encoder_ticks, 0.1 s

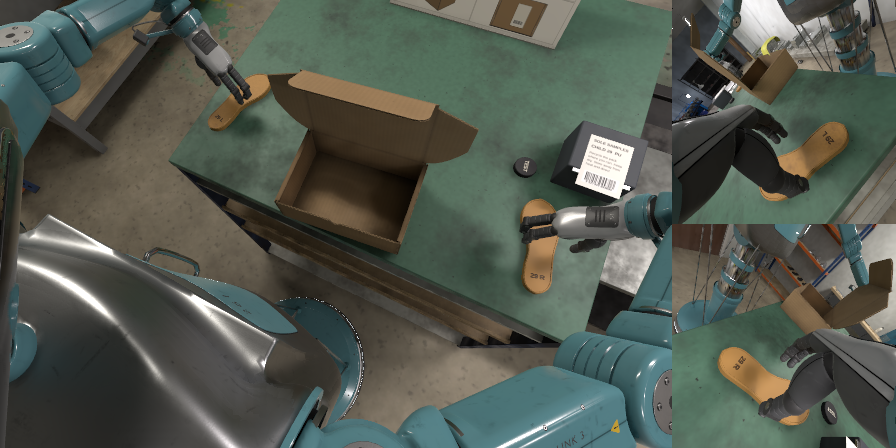R joints 58 47 -43 44 96 -99 -110, 470 -425 53, -1 2 -100, -17 98 2, 68, tips 15 5 125, 21 88 126, 4 88 125. L joints 77 38 -87 41 124 -83 -107, 526 318 53, 0 -2 -100, 22 98 -2, 68, tips 15 -5 124, 21 -88 125, 4 -89 125. Torso joints 360. Base. Camera 156 -206 707, 26 22 -94, 45 -89 -8
2710,2585,1561,2554,3141,920,794,68,15,5,125,21,88,126,4,88,125,2927,2482,1060,2513,3463,1098,827,68,15,-5,124,21,-88,125,4,-89,125,360,0,0,2048

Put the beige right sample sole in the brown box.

2697,2567,1559,2520,3128,945,767,68,15,5,125,21,88,126,4,88,125,2901,2453,1068,2458,3459,1102,791,68,15,-6,124,21,-88,125,4,-89,125,360,0,0,2048
